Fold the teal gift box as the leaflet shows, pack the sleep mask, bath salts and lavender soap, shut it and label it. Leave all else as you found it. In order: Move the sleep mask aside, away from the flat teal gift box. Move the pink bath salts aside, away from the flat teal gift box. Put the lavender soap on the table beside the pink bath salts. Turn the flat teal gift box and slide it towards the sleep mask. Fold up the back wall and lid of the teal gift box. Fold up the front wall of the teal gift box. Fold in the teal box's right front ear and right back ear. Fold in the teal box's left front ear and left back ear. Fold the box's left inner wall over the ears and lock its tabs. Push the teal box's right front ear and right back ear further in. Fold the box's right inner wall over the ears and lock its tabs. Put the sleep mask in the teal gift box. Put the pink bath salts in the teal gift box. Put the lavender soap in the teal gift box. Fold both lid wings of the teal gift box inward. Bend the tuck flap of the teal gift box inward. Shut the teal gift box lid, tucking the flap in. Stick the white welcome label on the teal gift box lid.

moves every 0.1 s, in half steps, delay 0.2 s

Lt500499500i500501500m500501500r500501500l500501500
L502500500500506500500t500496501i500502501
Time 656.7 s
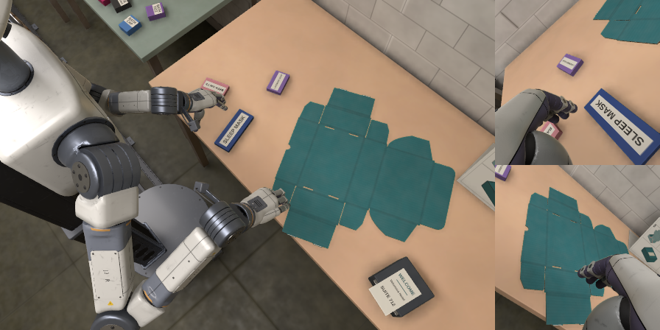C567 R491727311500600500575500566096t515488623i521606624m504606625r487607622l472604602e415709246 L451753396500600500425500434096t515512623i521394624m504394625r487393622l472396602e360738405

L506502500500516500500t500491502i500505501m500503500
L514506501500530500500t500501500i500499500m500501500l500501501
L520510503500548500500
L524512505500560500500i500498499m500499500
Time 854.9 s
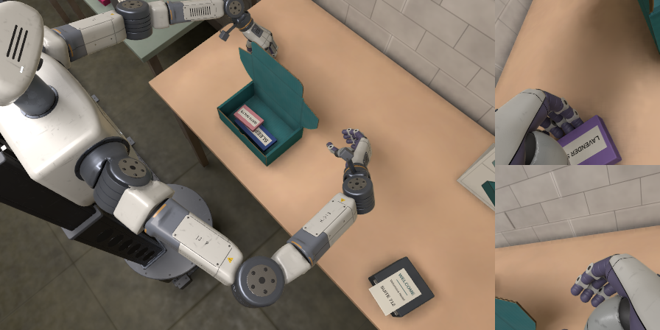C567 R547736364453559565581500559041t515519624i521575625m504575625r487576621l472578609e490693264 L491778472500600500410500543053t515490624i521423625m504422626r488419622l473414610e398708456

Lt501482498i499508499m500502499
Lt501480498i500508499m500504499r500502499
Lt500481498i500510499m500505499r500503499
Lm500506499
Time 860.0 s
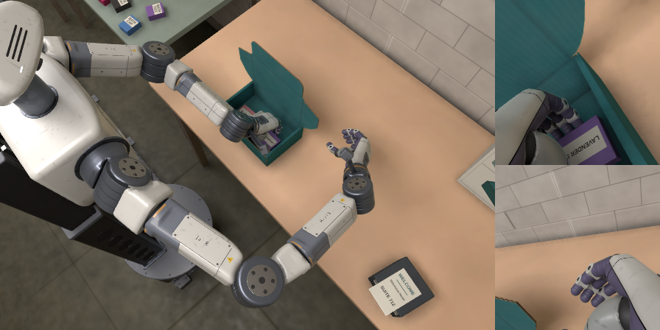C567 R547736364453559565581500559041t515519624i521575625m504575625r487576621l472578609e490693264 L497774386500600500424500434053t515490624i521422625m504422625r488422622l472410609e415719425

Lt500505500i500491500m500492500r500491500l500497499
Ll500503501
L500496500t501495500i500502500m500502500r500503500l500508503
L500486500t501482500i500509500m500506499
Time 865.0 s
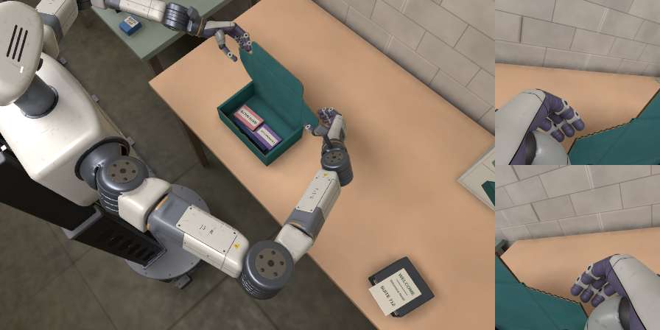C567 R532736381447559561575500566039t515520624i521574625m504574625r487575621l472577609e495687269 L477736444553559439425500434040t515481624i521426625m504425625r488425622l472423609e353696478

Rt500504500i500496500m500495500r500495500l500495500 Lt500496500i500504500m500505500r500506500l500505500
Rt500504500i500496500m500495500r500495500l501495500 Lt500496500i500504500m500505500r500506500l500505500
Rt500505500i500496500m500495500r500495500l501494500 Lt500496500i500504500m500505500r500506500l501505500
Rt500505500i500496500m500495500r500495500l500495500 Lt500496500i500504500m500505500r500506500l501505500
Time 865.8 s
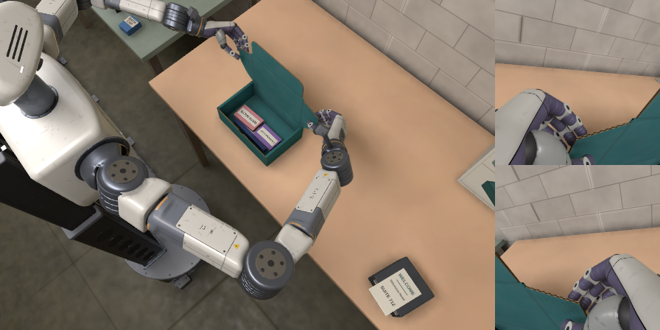C567 R532736381447559561575500566016t515531625i521564625m504561625r487561621l472564609e495687269 L477736444553559439425500434017t516470625i521436625m504439625r488441622l473437609e353696478

Rt500505500i500496500m500495500r500495500l500494500 Lt500495500i500504500m500505500r500504500l500505500
Rt500505500i500496500m500494500r500495500l500494500 Lt500495500i500505500m500505500l500505500
Rt500505500i500496500m500499500r500496500 Lt500495500i500505500m500505500l500504500
R500500500t500500499i500495500 Lt500499500i500505500m500501500
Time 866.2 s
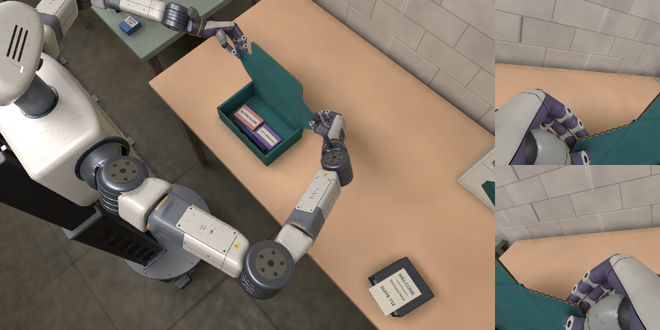C567 R532736381447559561575500566005t515537625i521559625m504555626r487555622l472556610e495687269 L477736444553559439425500434005t515463625i521441625m504445626r488447622l472443609e353696478

Rt500500499i500495500 Li500505500m500500499
Rt500502499m500498499 Lt501492497i500502499m500504498r500504500l500504500
Rt501512497i500498498m500496498l500498500 Lt502483494i499505497m501506497
Rt502521493i499494496m501494497r500498499 Lt502475490i499509495m501508497r500504499
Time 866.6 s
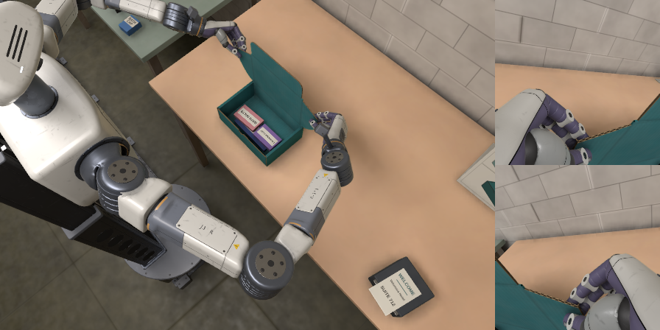C567 R532736381447559561575500566001t515537624i521554626m504554626r487552622l472552610e495687269 L477736444553559439425500434001t515463625i521447626m504446626r488449622l472447609e353696478

Rt503525490i499490495m501493497r501497499 Lt502475490i499510496r501504498
Rr501496498 Li499511495m500509496
Rt502522491 Lt502477490
Rt502521491m500492496
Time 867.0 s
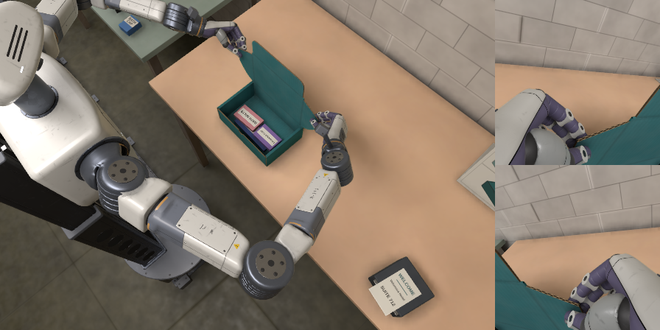C567 R532736381447559561575500566000t515541624i521554625m504554626r487552622l472551610e495687269 L477736444553559439424500434000t515459624i521446625m504447626r488451622l472451609e353696478

Ri499488495r500498499 Lr500502499
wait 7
R500500500500502502500 L500500498
R496500500500508502500 L498502494500494500500t501477491r501503499
R494500496500516500500 L496502492500484500500
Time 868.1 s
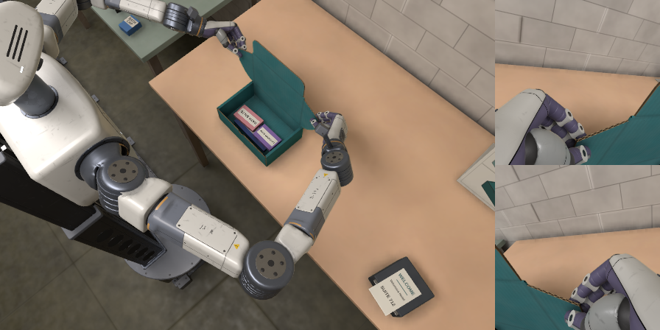C567 R532736381447559561575500566000t515541624i520554625m503553625r487551621l472550610e495687269 L477736444553559439424500434000t515459624i520447625m503447626r487451621l472451609e353696478

R488500495500522500500 L491502488500476500500
R484500493500528500500 L491502484498470500500
R482500493500534500500 L491502482498466500500
R480502493500538502500 L489502481498462500500
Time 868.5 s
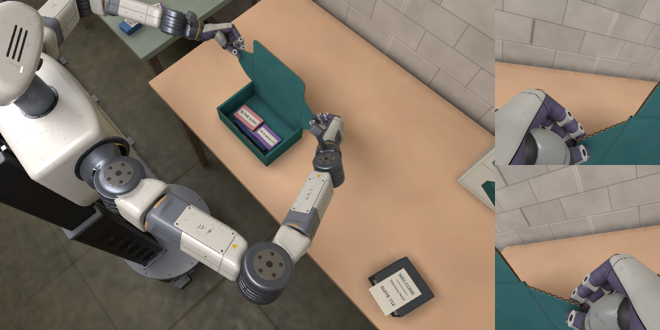C567 R530736380456559568584500555000t515541624i520554625m503554625r487551621l472550610e494679267 L476736443561559447434501425000t515459625i520447625m503447626r488451622l472451609e351705476

R478502493500542502500 L489504479500458500500e518554473
R476502493500542502500e496472494 L491504477500456500500e530552472
R474502496500542500500t501521491m502491495e494496492 L492504474498456500500e540550468
R472504496500540502500e498512494 L494504470498458500500e548550465
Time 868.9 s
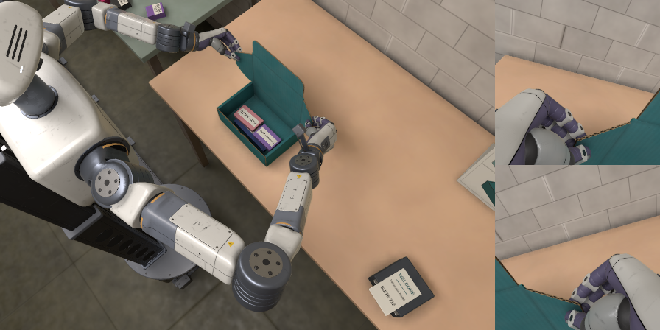C567 R528736379473559577594500533000t515541624i520554625m503554626r487552622l472550610e493672265 L474736441571560463453501412000t515459625i520447625m503447626r488451622l472451609e352712472

R470502500500538502500e502514500 L496504470498460500500t500477490i500510496
R470502502500536502500e509514512 L498504470498464498500
R468502506500534500500e515516519 L500504470498466498500
R468502508500530500500e520514529 L504504468500468500500
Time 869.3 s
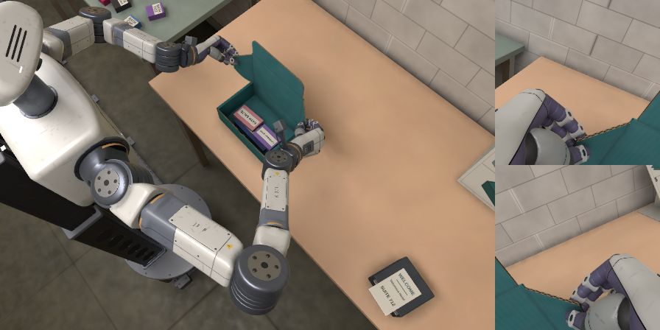C567 R524736377495559581600500507000t515541624i520554625m505554625r487552621l472550610e493672264 L472736437579559483479501402000t515459625i521447625m503447626r488451622l472451609e361721466

R471502512500528502500e524514537 L506504468500470500500
R473502514500526502500 L508502467498472500500
R471502516500524500500e525524547 L510502469498474500500e536520470
R471502520502524500500e525530549 L512502471500476500500e553520451
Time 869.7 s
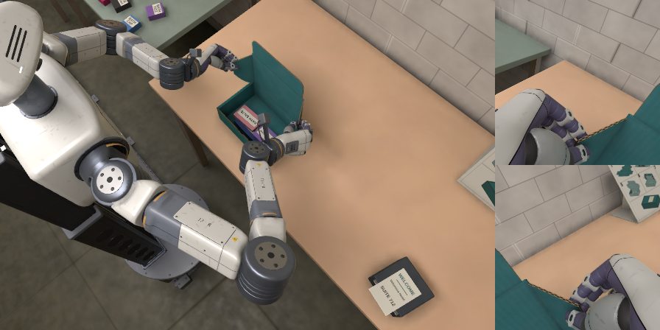C567 R519736378512559580599500486000t515541624i520554625m505553625r487551621l472550610e495675269 L472736432581559500499501400000t515459625i521446625m503447626r488452621l472451609e371728459

R473502522502522502500e523534553 L514502471500476500500e551528443
R475502525502520502500e521536555 L518502473500476500500e549534439
R479502525500518500500e517542553 L519502475500480500500e541524442
R479502525500516500500e513544549 L519504477500484500500i499513495
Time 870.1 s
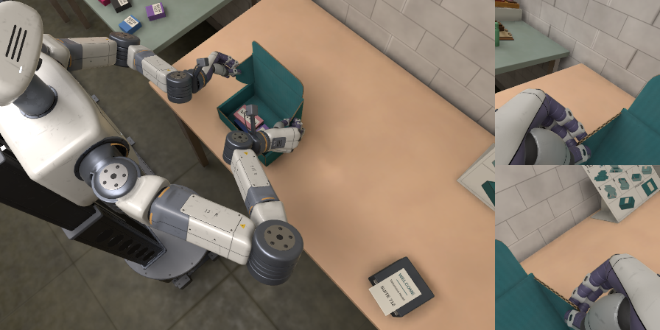C567 R514736380525559577595500470000t516541624i520555625m505553625r488549620l472550610e500679277 L474736427580559513516500401000t515459625i521445625m503448626r488454621l472451609e381732449

R481502525500512502500e510536539 L519504479500488500500
R485502523502506502500e506528530 L517504483498494500500t498478490i499512495
R489502519e501522516 L515504487498498500500
R495504512502494502500t498521491i501486495m500491496e496516496 L510504493498504500500
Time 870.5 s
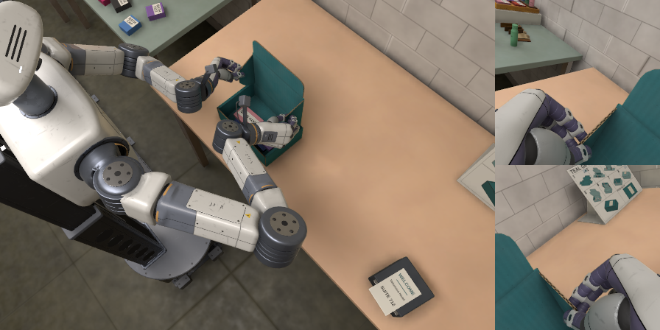C567 R512736383534559573591499458000t517541624i519556625m505554625r488549620l472550610e502686286 L477736424577559523528501404000t516459625i520444626m503447626r488454621l472451609e388735440

R500502506502490502500e493506480 L504504500498510500500
R504502500502486502500 L496504506498514498500
R508502496502484502500e484500459 L493504510498516498500t496479490m502509496
R510502493502482502500 L491504513498518500500i500515495
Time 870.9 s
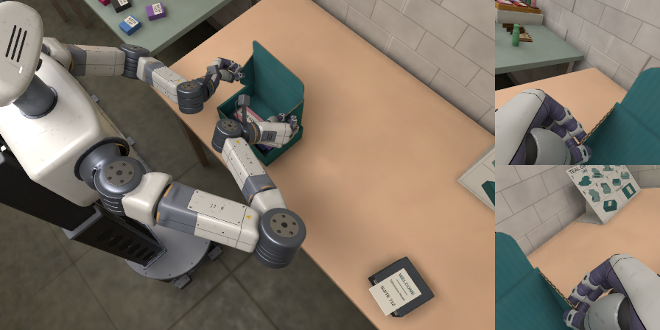C567 R512736383533559574592499460000t517541624i521557626m505554625r488549620l472550610e501689284 L476736424578559522527501404000t516459625i520443625m503447626r488454621l472451609e388735440

R512502491502480502500 L491502515498520500500
R514500493502478502500 L493502516500522500500
R518500493500476500500 L493502518500522498500
R520500495500476500500t497520492m500493497 L495502520500522500500
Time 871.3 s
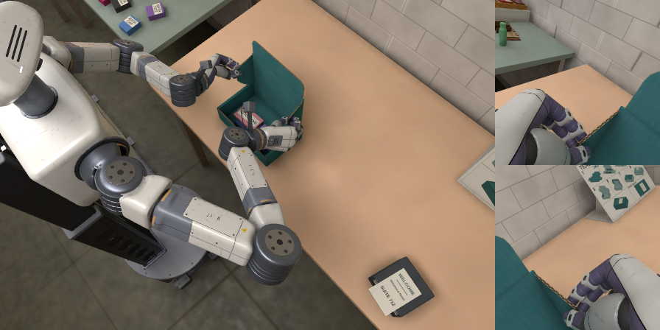C567 R514736381526559577595500468000t517541624i521556625m505553625r488549620l472550610e499688278 L475736427579559514517500402000t515459624i520445626m504448626r488454621l472451609e383735445

R520500493500476500500 L495502520498524500500
R520500493502478500500 L495502520500522500500
R520500493500480500500 L495502520500520500500e460482536
R516500495500484500500t496514494i499491496m500495497 L497502516500516500500e470482530
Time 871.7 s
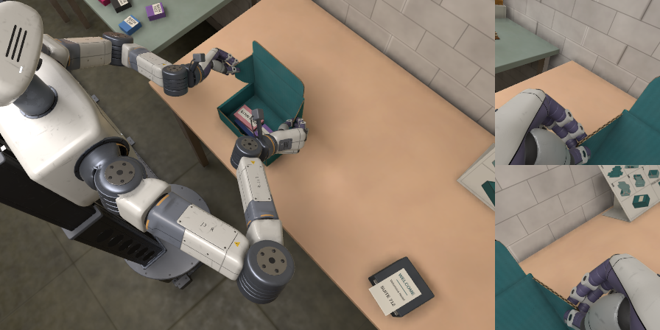C567 R517736379514559580599500483000t516541624i522555625m504553625r488549620l472550610e495685269 L473736430581559502503500400000t515460624i520446625m504448626r488454621l472451609e375734451

R510500495500490500500 L499502510500510500500i500511495m500507496
L498502504500506500500
R502500500500498500500
hold
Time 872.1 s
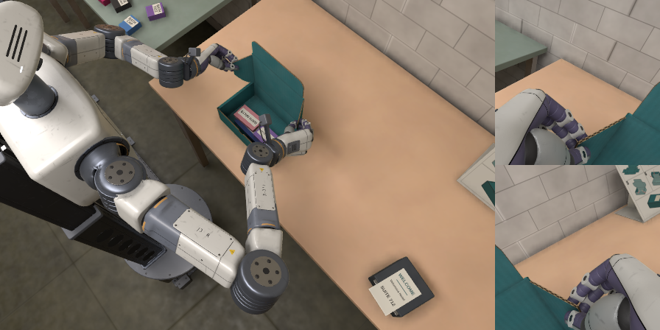C567 R519736378506559581600500492000t515541624i521555625m504553625r488549620l472550610e492683264 L472736432581559495494501400000t515460624i521447625m504448626r488453621l472451609e369731457

Lt498478491i499510496m501507497r500502499
R500500500
Rt499507498i500496499m500497499 Lt498489496i500505498m501504498r500501499
Rt501500500i500499500m500499500 Lt500501500i501500500m500500499r501500500
Rt500498500i500502500m500502500r500502500l500502500 Lt500502500i500498500m500498500r500498500l500498500
Rt499496500i500504500m500504500r500505500l500505500 Lt500504500i500496500m499496500r500495500l500495500
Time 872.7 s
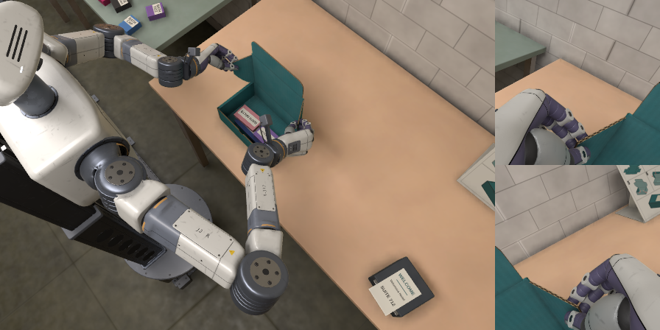C567 R520736378506559581600500493000t515540625i521555625m503553625r488549620l472550610e492682263 L472736432581559495493501400000t515460624i521446625m504448626r488453621l472451609e368730457

Rt499489500i500511500m500511500r500512500l500512500 Lt499510500i500489500m500490500r499483501l500486501
Rt500478500i500523500m500519500r500522501l500523500 Lt500521500i500477500m500481500r500474501l499475500
Rt500477500i500522500m500522500r500525501l500525500 Lt500522500i500478500m500479500r500473501l500477501
Ri500513500r500518501 Lm500485500l500485500
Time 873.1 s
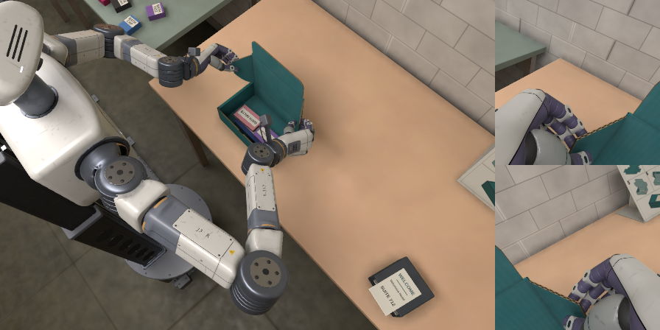C567 R519736378506559581600500493015t515532625i521563625m503561625r488558620l472559610e492682263 L472736432581559495493500400014t514468625i522438625m503440626r488441621l472440610e368730457

Rm501508500r500510500l501510499 Lm500490499r500492500l501490499
hold
hold
hold
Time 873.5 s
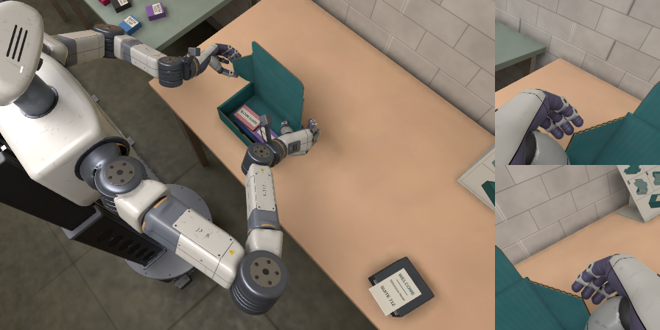C567 R519736378506559581600500493053t515513625i521581625m504580625r487581622l472582609e492682263 L472736432581559495493500400052t515487625i522419625m503420625r488419622l472419610e368731457

hold
hold
Lm501500500
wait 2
R500500498 L498500502
R500500492500496500500 L492500502500504500500
R499500480500490500500 L480500503500510500500
R502500466502482500500 L466502508500516500500
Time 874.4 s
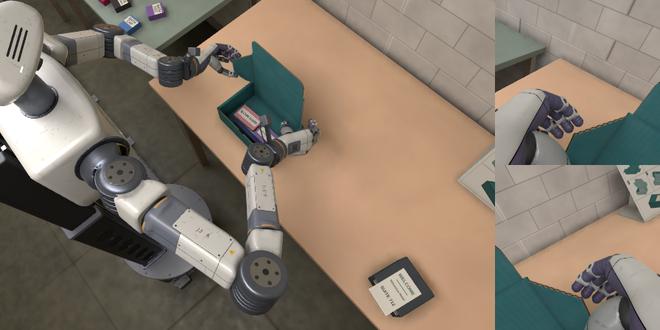C567 R519736378506559581600500493054t515512625i521581625m504581625r487582621l473583609e492682263 L472736433581559494493501400054t515488625i522419625m504418625r488419622l472416609e368730457

R505502456502474500500 L457502513498524498500
R520504461504464502500 L463504526498536496500
R541506478508452504500 L484506543498550492500e395434554
R564508500512444503500 L510510562495558488500e409420551
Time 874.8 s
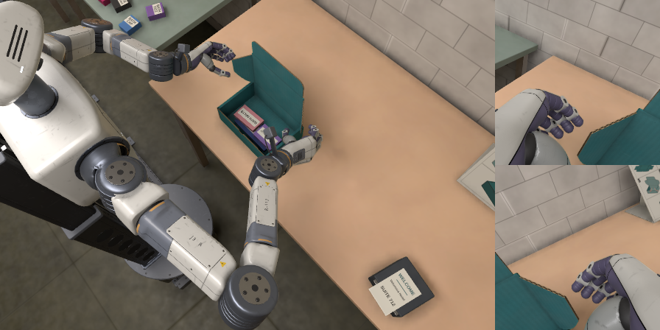C567 R520737371495558581600500506054t515512625i521581625m504581625r487582621l473583609e487680256 L466737434580558484480500402054t515488625i522419625m504418625r488419622l472416609e359728462

R579510519516438505500 L530512574491562486500e438422544
R578512533516438505500 L544512574491562484500e478430535
R563510544516446505500 L553506557491554484500
R541506548512458503500 L554502539493542486500
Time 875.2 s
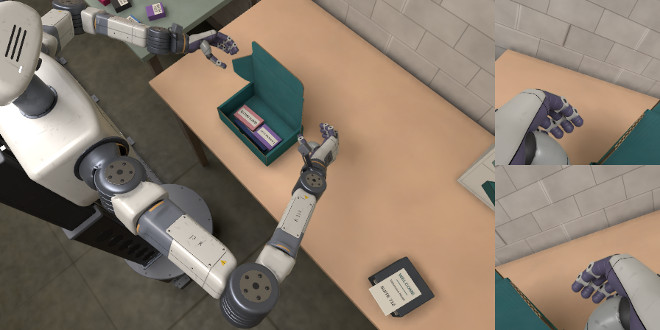C567 R531738372463551578590500543054t515512625i521581625m504581625r487582621l473583609e488680258 L468739444571552452444499417054t515488625i522419625m504418625r488419622l472416609e342715471

R517504543508474502500 L547498519497526490500
R500500532504488500500 L534498504500512494500
R493498516502496500500 L518498493
hold
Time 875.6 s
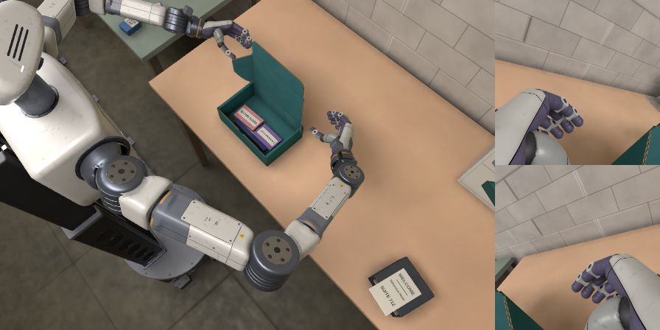C567 R537739380443544569576498565054t515512625i521581625m504581625r487582621l473584609e497687274 L477739450560544433425502434054t515488625i522419625m504418625r488419622l472416609e349701477

hold
hold
R496502502 L502502496
R490502503 L501500488
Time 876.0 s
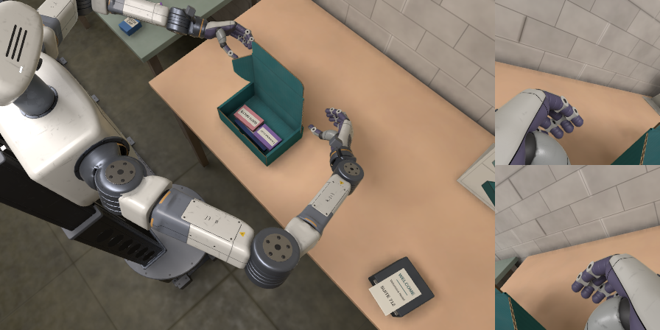C567 R536739381442544569575497566054t515512625i521581625m504581625r487582621l473584609e498687276 L478739449560544433425503434054t515488625i522419625m504418625r488419622l472416609e352700477

R478500503 L501500476e500524492
R470500506498500502500 L502500468498500502500e499530490
R466500508 L504502464
R467500510 L506500462
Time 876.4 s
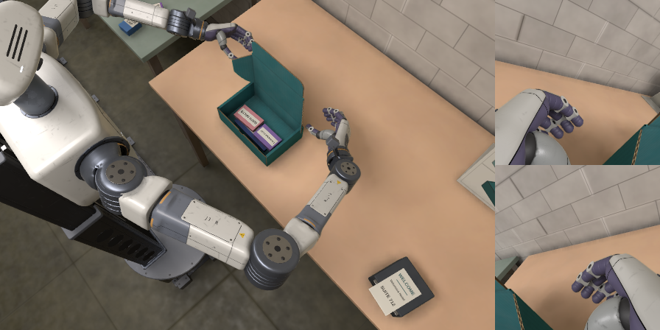C567 R534739382442544569576497566054t515512625i521581625m504581625r487582621l473584609e498687275 L479739446560544433425502434054t515488625i522419625m504418625r488419622l472416609e352702476

R467500510 L506502464
R467500512 L508500465
R469500514 L510500469
R471500518t501500500 L514500469
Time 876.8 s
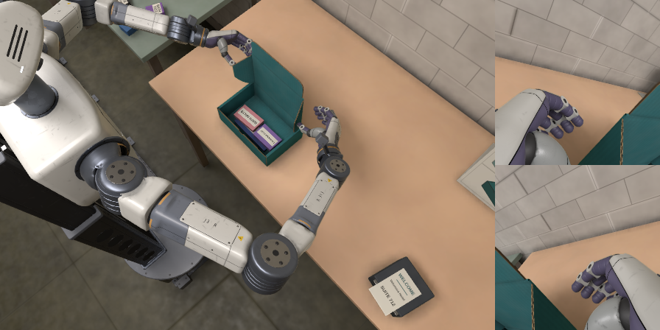C567 R527739384441544568575499566053t514512625i521581625m504581625r487582621l473584609e497686273 L480739439560544433425501434054t514487625i522419625m504418625r488419622l472416609e352709474

R475500521 L518500471t502501499
R477500525t502500499 L520500473
R482500527 L523500479t502501500
R484500529t503500500 L525500481
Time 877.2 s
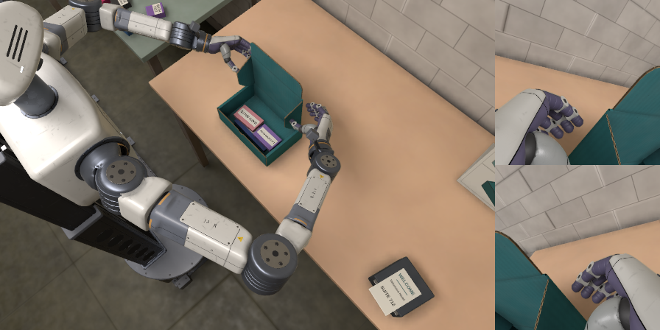C567 R522739388441544568575499566053t514513624i521581625m504581625r487582621l473584609e497687273 L483739433560544433425501434054t514487624i522419625m504418625r488419622l472416609e356714471

R488500529 L527498484500500500500t502501500
R492500529 L527500486t503500500
R495500522 L521500491
R495500516t503499500 L516500493t503500501
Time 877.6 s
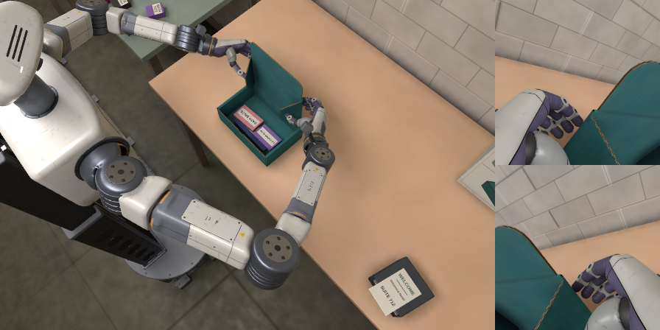C567 R519739393441544568575499566053t515513624i521581625m504581625r487582621l473584609e498687275 L487739430559544433424501434054t514488624i522419625m504418625r488419622l472416609e360716470

R496500508
hold
Rt502499501
hold
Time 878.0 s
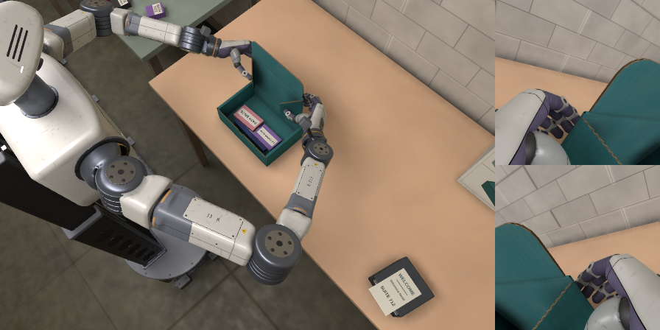C567 R519739395441544568575499566053t516512624i521581625m504581625r487582621l473584609e499688277 L490739429559544433424501434054t515488624i522419625m504418625r488419622l472416609e364716469

Rt501499501
Rt499500500i500488500m500488500r500488500l500488500 Lt500501500i499512500m500511500r500512500l500512500
hold
Rt500499500i500487500m500488500r500488500l500488500 Lt500501500i500512500m500512500r500513499l500511500
Rt500501500i500497500m500498500l500495500 Lt501500500i500511500m500511500r500506499l500510500
Rt501508499i500499499m500502499 L502502498t501494500i500500499m500499500r500502500l500503500
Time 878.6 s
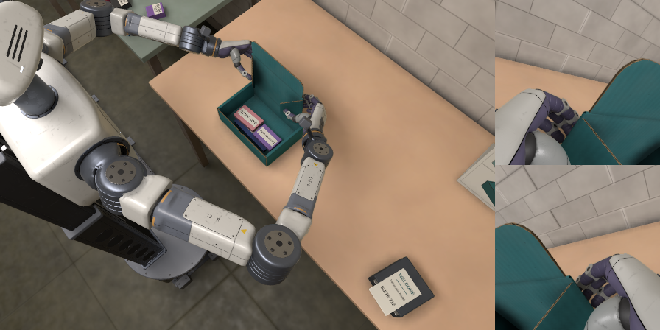C567 R519739395441544568575499566044t515512625i521572626m504572625r487573622l472574609e499688277 L490739429559544433425501434046t515488624i521428625m504427625r488428622l472426609e363716469

Lt501492499i500498499
Rt500510499i499497499m500498499r500496500l500496500 Lt501489499i500501499m500499499r500503500l501501500
Rm500497500 Li500504500m500503500r500505500l501503500
Ri500497500m500497500 Lt500495500r500504500l500503500
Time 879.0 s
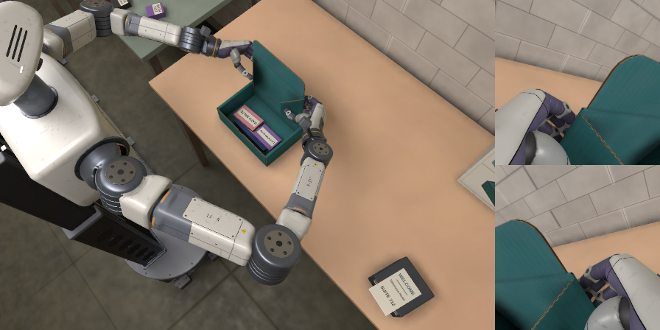C567 R518739395441544568575499566037t516517624i521567625m504570625r487567622l472569609e499688277 L490739429559544432424501434037t515483624i521433625m504430625r488433622l472432609e364717469

Rt500504500i500497500m500497500r500497500l500498500 Lt500496500i500504500m500503500r500503500l500503500
Rt500505500i500496500l500498500 Lt500493499i500505499m500503499l500503500
R500502502t500507499i500496499m500497500r500499500l500497500 Lt500491499i500506499m500503500l500503500
R498502502t500509499i500495499m500497500r500498499l500497500 L500500498t500490499i500506499m500503500
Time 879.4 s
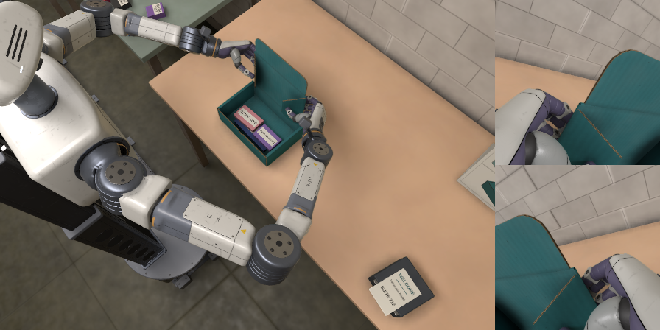C567 R518739395441544568575499566030t516521624i521565625m504567624r487563622l472565609e499688277 L490739429559544433425501434029t516479624i521435625m504434625r488437622l472436609e364717469

Rt500510498i500494499m500497500 L500500498t500489498i500507499m500503500r500502499l500502500
Rt500511498i500494499m500497500l500498500 Lt500489497i500509498m500504499r500503499l500503500
R498500500t500511498i500494499m500497500l500498500 L502502496t500488497i499509498m500505499l500503500
Rt500512498i500493499m500497500l500498500 Lt500489497i499509497l500503500
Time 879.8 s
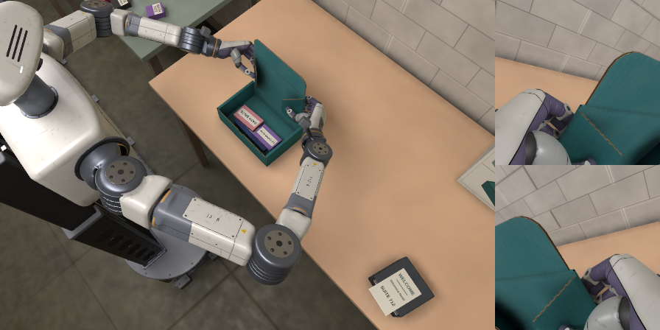C567 R518739396442544568576499566024t516524624i521562625m504563624r487562621l472562609e499688277 L490739428560544433425501434021t516474624i521438625m504437625r488438622l472439609e364717469

R498500502t500512497i499492498m500496499l500497500 Lt501488497i499509497m500504499
R498500502t501513497i499492498m500496499r500499500l501497500 L500500496t501488497i500509497l500502500
Rt501513496i500492498m500496499l501497500 Lt501488497m500503500r500501500
R498502500t501510498i500494499l500497500 L500500498t501488497i500509498m500504500l500502500
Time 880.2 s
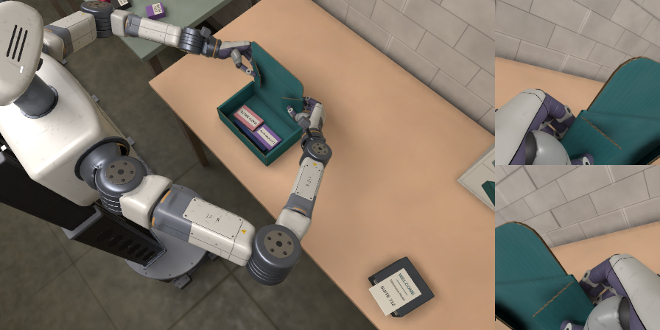C567 R518739396442544568576499565013t516530623i521558624m504559624r487561621l472559609e499688277 L490739428560544433425501434011t516468623i521443624m504442624r488441621l472442609e364717468

Rt500506499 L500500498t500495499i500504500m500501501l500502500
R496500500t499502500i500498500m500499501l500498500 Lt499499500i500502501l500503500
Rt499501500l500497500 L502500496
R496502502m500499501l501499500 Lt500497500i500503500m500501500r500499500l501503500
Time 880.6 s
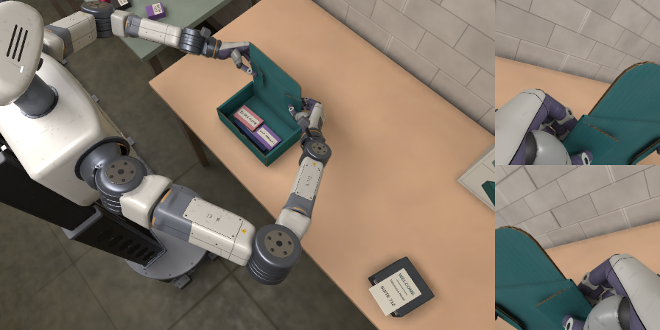C567 R518739396442544568576499565004t516535623i521553624m504556623r487560621l472555609e499688277 L490739428560544433425501434004t516465623i521447624m504445624r488442621l472445610e364718468

Ri500498500l501499500 L502502496t500497500l501501500
Rt500501500m500499500r500501500 Lt500498500i500502500l501501499
Ri500499500 Lt500499500i500501500l500501499
Rt500501500 Lr500499501
Rt500499500 Lt501500500m500500501l501500500
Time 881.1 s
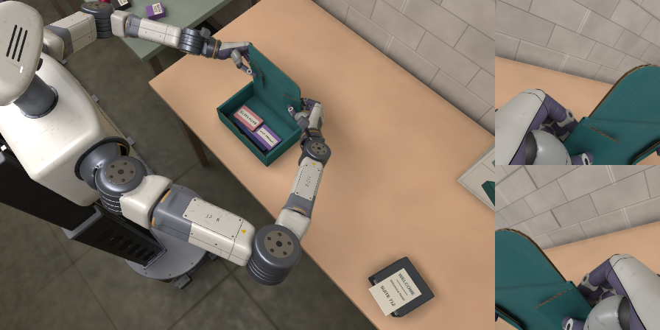C567 R517739396442544568576499565005t515533623i521553624m504555625r487560621l472554610e499688277 L490739427560544433425501434005t515467624i521448625m504446624r488441621l472447610e364718468

Ri500500501r500501501 Ll501500500
Lt500501500i499500500
Lr500501500
Rt500500501r500499500
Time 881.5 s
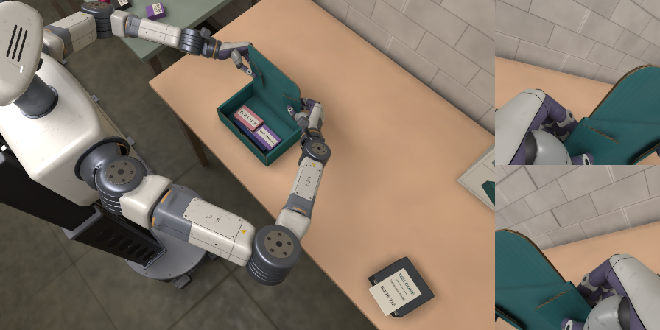C567 R517739396442544568576499566007t515531624i521553625m504554625r487562622l472554610e499688277 L490739427560544433425501434006t516468624i521448625m504446625r488440622l472446609e364718468

Rm500500501 Lm500499500
Ri500500499
Rl500499500 Li501500500
R496500500 Lt501500500
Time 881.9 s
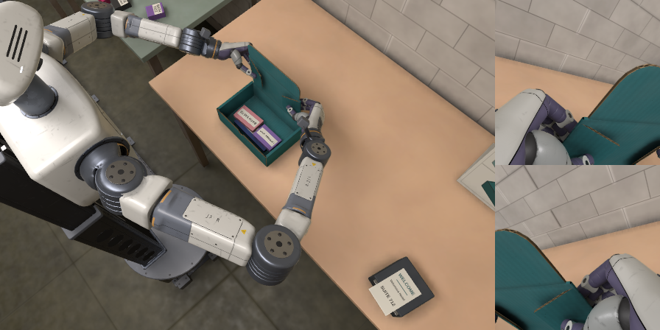C567 R517739396442544568576499566009t515530625i521553626m504555625r487561622l472554610e499688277 L490739427559544433425501434008t515469624i520447625m504445625r488441622l472446609e364718468

R496500496502500500500t500500499i500500501l500500499 L496502496502500498500t501500500i499500500m500501500
R495502490504500498500t500498500i500501501m500502500r500502500l500502500 L488502497504500496500t500502500i499498500m500499500r500498500l500498500
R495502482506500494500t500496500i500503500m500504499r500504500l500503500 L480502497506498496500t500504500i499496500m500496500r500496500l500497500
R495500480506500494500t500493500i500511500m500511500r500508500l500510500 L478502497506498496500t500507500i500487500m500488500r500492500l500488500
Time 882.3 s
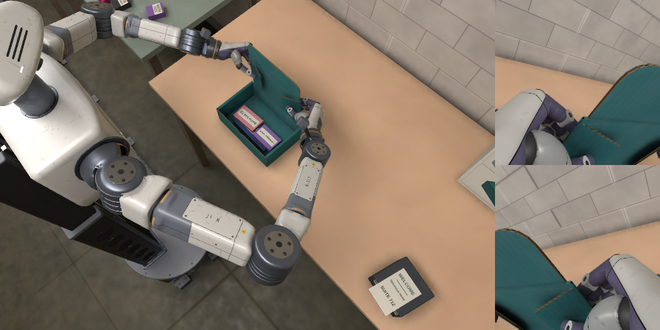C567 R517739395442544568575498566009t515530625i521554625m504555626r487561622l472554610e499688277 L490739427560544433425502434009t515470624i521447625m504445625r488441622l472446609e363718468

R497500482504500494500t500492500i500516500m500509500r500506500l500514499 L480500499504498496500t500508500i500485500m500489500r500493500l500483499
R499500488i499514499m500508500l500510500 L486500501502500496500i501487499m500491500l501487499
R500500494t500497499i500504499l500507500 Lt500504500i501496500m500497500l500495500
R500500498502498500500i500498500l500502500 L498500500i501502500
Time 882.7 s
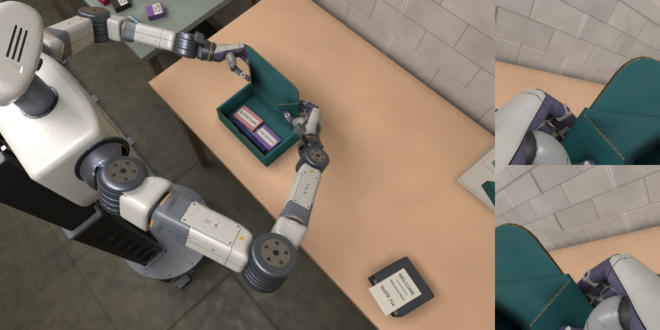C567 R516739392443544570575493566030t515521625i521568626m504565626r487568622l472567609e496690273 L485739427562544435425507434031t515478624i520432626m504433626r488433622l472431609e358722466

Rt501500499 Lm500501500l500501500
Li500502500l500501500
Rt501501500 Lt501492499i500503499m500502499r500505500l500506500
Rt501502501 Lt501491499
